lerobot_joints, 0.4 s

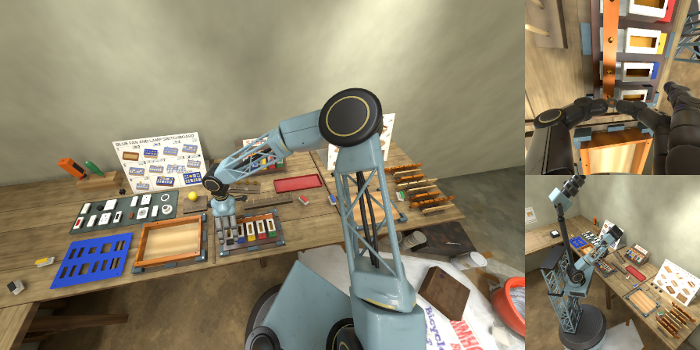R joints -36 54 54 109 -46 53 -112, 184 577 76, -13 -13 -98, -69 -70 19, 11, tips 0 -19 158, 30 95 176, 0 15 160, -30 95 177. Torso joints 539. Base. Head 35 52. Camera 1 253 863, 50 35 -79, 58 -82 0
{"j1.pos": -36.0, "j2.pos": 54.4, "j3.pos": 53.8, "j4.pos": 108.9, "j5.pos": -45.9, "j6.pos": 52.9, "j7.pos": -112.2, "grip.pos": 7, "thumb_x.pos": 0.0, "thumb_y.pos": -19.3, "thumb_z.pos": 157.6, "index_x.pos": 30.3, "index_y.pos": 94.5, "index_z.pos": 176.4, "middle_x.pos": 0.0, "middle_y.pos": 15.0, "middle_z.pos": 160.3, "ring_x.pos": -30.3, "ring_y.pos": 94.8, "ring_z.pos": 176.5, "t1.pos": 539.1, "forward.pos": 0.0, "left.pos": 0.0, "turn_left.pos": 0.0, "pan.pos": 35.3, "tilt.pos": 52.1}

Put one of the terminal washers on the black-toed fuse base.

{"j1.pos": -36.4, "j2.pos": 55.1, "j3.pos": 53.0, "j4.pos": 108.8, "j5.pos": -46.6, "j6.pos": 52.0, "j7.pos": -111.7, "grip.pos": 0, "thumb_x.pos": 0.0, "thumb_y.pos": -15.7, "thumb_z.pos": 155.7, "index_x.pos": 30.3, "index_y.pos": 94.4, "index_z.pos": 176.4, "middle_x.pos": 0.0, "middle_y.pos": 9.7, "middle_z.pos": 157.8, "ring_x.pos": -30.3, "ring_y.pos": 94.7, "ring_z.pos": 176.6, "t1.pos": 539.1, "forward.pos": 0.0, "left.pos": 0.0, "turn_left.pos": 0.0, "pan.pos": 35.1, "tilt.pos": 52.1}
